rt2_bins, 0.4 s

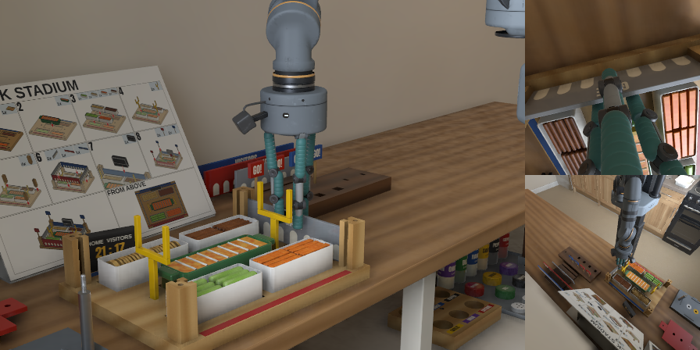R 446 284 72, 0 -1 -100, -87 -50 0, 29. Base. Camera -335 1132 456, 68 -68 -27, -71 -71 0

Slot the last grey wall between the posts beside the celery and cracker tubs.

0 129 128 143 128 128 129 196 128 128 128
